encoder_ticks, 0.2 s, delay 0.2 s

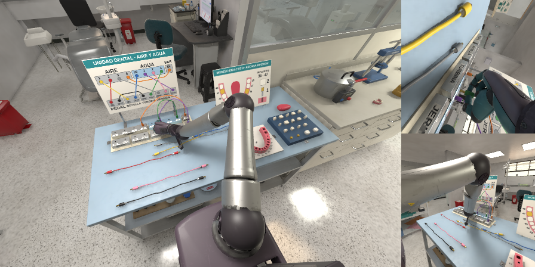R joints 24 73 41 89 -39 -28 -95, 725 132 883, 91 -9 -41, 8 100 -4, 0, tips 16 36 105, 19 58 108, 7 45 63, -10 42 56, -22 42 51. Torso joints 725. Base. Camera 16 128 1606, 60 -21 -77, -33 -94 0
2324,2884,2511,3065,1600,1729,961,0,16,36,105,19,58,108,7,45,63,-10,42,56,-22,42,51,725,0,0,2048

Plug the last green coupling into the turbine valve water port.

2336,2921,2517,3057,1566,1691,969,0,19,52,96,21,42,97,7,45,63,-10,42,56,-21,42,51,725,0,0,2048
